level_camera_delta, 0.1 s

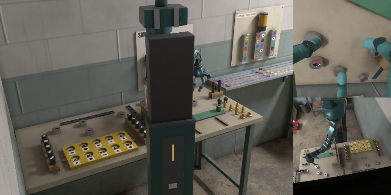R 287 835 1936, -25 96 -11, -93 -27 -25, 79, tips 0 -48 153, 41 24 153, -41 24 153. Base. Camera 990, -1 42 91, 100 3 0

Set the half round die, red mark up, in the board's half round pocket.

R500502501500500500501t500499500i500500500m500500500 B500500500
